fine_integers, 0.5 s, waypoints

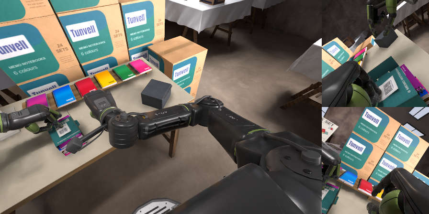R 481 39 948, 58 24 -78, 79 9 61, 6, tips 15 32 124, 16 62 126, 6 44 74, -10 40 66, -21 39 59. L 528 180 874, 11 -33 -94, -30 89 -35, 0, tips 21 -44 80, 17 -47 124, 6 -44 74, -10 -40 66, -22 -39 60. Base. Camera 93 -34 1321, 59 -29 -75, -44 -90 0
48050,3854,94817,17366,20767,8417,581,1508,3188,12435,1563,6168,12597,646,4370,7395,-954,4043,6585,-2098,3902,5929,52804,17989,87359,-4852,30010,-5359,0,2110,-4390,8027,1743,-4682,12411,645,-4400,7400,-1010,-4046,6590,-2248,-3863,5978,0,0,0

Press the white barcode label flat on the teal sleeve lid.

48052,3842,94863,17376,20742,8394,590,1494,3157,12387,1575,6248,12600,639,4305,7328,-958,4076,6515,-2076,3895,5935,52244,17829,87847,-4847,30016,-5324,0,2108,-4405,8021,1638,-4992,12515,627,-4372,7448,-1012,-4046,6580,-2251,-3855,5977,-15,9,-5
